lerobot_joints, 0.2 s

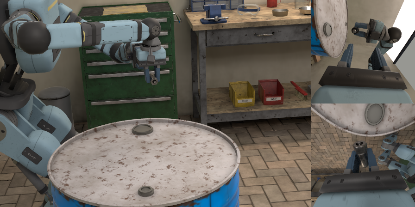R joints 115 73 -118 108 -84 85 114, 526 -483 1046, -1 0 -100, -99 -15 1, 24. L joints 54 -6 -71 87 -133 18 -86, 497 -327 1074, 18 -98 0, 1 0 100, 50. Torso joints 289. Camera 490 -2130 1559, 2 94 -35, 100 -5 -6
{"right_j1.pos": 115.5, "right_j2.pos": 72.9, "right_j3.pos": -118.1, "right_j4.pos": 107.6, "right_j5.pos": -83.8, "right_j6.pos": 84.5, "right_j7.pos": 113.7, "right_grip.pos": 25, "left_j1.pos": 54.1, "left_j2.pos": -6.2, "left_j3.pos": -70.7, "left_j4.pos": 87.3, "left_j5.pos": -132.6, "left_j6.pos": 17.6, "left_j7.pos": -86.1, "left_grip.pos": 53, "t1.pos": 289.2}

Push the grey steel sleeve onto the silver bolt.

{"right_j1.pos": 113.5, "right_j2.pos": 74.5, "right_j3.pos": -119.3, "right_j4.pos": 102.7, "right_j5.pos": -85.4, "right_j6.pos": 82.6, "right_j7.pos": 107.5, "right_grip.pos": 0, "left_j1.pos": 53.4, "left_j2.pos": -4.1, "left_j3.pos": -70.3, "left_j4.pos": 90.2, "left_j5.pos": -132.8, "left_j6.pos": 18.3, "left_j7.pos": -85.8, "left_grip.pos": 53, "t1.pos": 288.8}
